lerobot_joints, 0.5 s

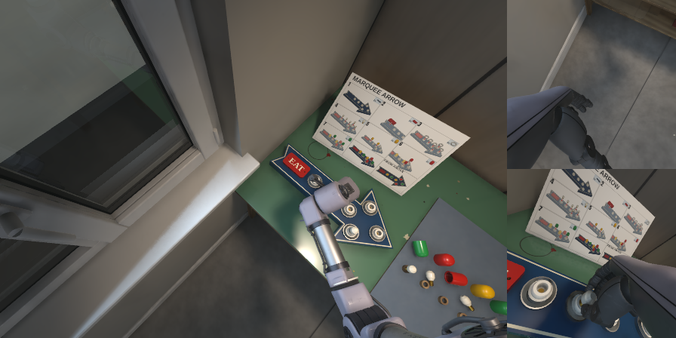R joints -10 -1 92 -37 -73 81, 363 -362 891, 1 1 -100, 29 -96 -1, 17, tips 15 30 124, 22 64 125, 5 62 125, -12 42 56, -28 39 51. L joints -34 0 51 6 -32 0, -169 257 660, -79 -9 -61, -61 -3 79, 96, tips 15 12 123, 26 -105 124, 5 -106 125, -16 -106 122, -40 -102 103. Torso joints 646. Base. Camera 214 -15 1733, 35 -10 -93, -27 -96 0
{"right_j1.pos": -9.9, "right_j2.pos": -0.8, "right_j3.pos": 91.6, "right_j4.pos": -37.3, "right_j5.pos": -72.8, "right_j6.pos": 81.4, "right_grip.pos": 18, "right_thumb_x.pos": 15.0, "right_thumb_y.pos": 30.3, "right_thumb_z.pos": 124.0, "right_index_x.pos": 21.9, "right_index_y.pos": 63.6, "right_index_z.pos": 125.1, "right_middle_x.pos": 5.0, "right_middle_y.pos": 61.6, "right_middle_z.pos": 124.9, "right_ring_x.pos": -11.7, "right_ring_y.pos": 42.4, "right_ring_z.pos": 55.8, "right_little_x.pos": -27.5, "right_little_y.pos": 39.2, "right_little_z.pos": 51.1, "left_j1.pos": -34.5, "left_j2.pos": 0.1, "left_j3.pos": 50.7, "left_j4.pos": 6.0, "left_j5.pos": -31.7, "left_j6.pos": -0.3, "left_grip.pos": 100, "left_thumb_x.pos": 15.0, "left_thumb_y.pos": 12.1, "left_thumb_z.pos": 123.1, "left_index_x.pos": 25.9, "left_index_y.pos": -105.5, "left_index_z.pos": 124.4, "left_middle_x.pos": 5.0, "left_middle_y.pos": -106.2, "left_middle_z.pos": 125.3, "left_ring_x.pos": -16.1, "left_ring_y.pos": -106.4, "left_ring_z.pos": 121.7, "left_little_x.pos": -39.7, "left_little_y.pos": -102.0, "left_little_z.pos": 103.2, "t1.pos": 646.2, "forward.pos": 0.0, "left.pos": 0.0, "turn_left.pos": 0.0}

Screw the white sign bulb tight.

{"right_j1.pos": 7.8, "right_j2.pos": -0.5, "right_j3.pos": 74.0, "right_j4.pos": -28.4, "right_j5.pos": -106.3, "right_j6.pos": 129.3, "right_grip.pos": 2, "right_thumb_x.pos": 15.9, "right_thumb_y.pos": 36.3, "right_thumb_z.pos": 123.0, "right_index_x.pos": 21.9, "right_index_y.pos": 60.5, "right_index_z.pos": 124.1, "right_middle_x.pos": 5.0, "right_middle_y.pos": 59.6, "right_middle_z.pos": 123.9, "right_ring_x.pos": -11.7, "right_ring_y.pos": 43.3, "right_ring_z.pos": 55.8, "right_little_x.pos": -27.5, "right_little_y.pos": 40.2, "right_little_z.pos": 51.1, "left_j1.pos": -34.5, "left_j2.pos": 0.0, "left_j3.pos": 50.7, "left_j4.pos": 6.0, "left_j5.pos": -31.8, "left_j6.pos": -0.3, "left_grip.pos": 100, "left_thumb_x.pos": 15.0, "left_thumb_y.pos": 12.0, "left_thumb_z.pos": 123.1, "left_index_x.pos": 25.9, "left_index_y.pos": -105.4, "left_index_z.pos": 124.4, "left_middle_x.pos": 5.0, "left_middle_y.pos": -106.2, "left_middle_z.pos": 125.3, "left_ring_x.pos": -16.1, "left_ring_y.pos": -106.4, "left_ring_z.pos": 121.7, "left_little_x.pos": -39.7, "left_little_y.pos": -102.0, "left_little_z.pos": 103.2, "t1.pos": 646.1, "forward.pos": 0.0, "left.pos": -0.1, "turn_left.pos": 0.0}
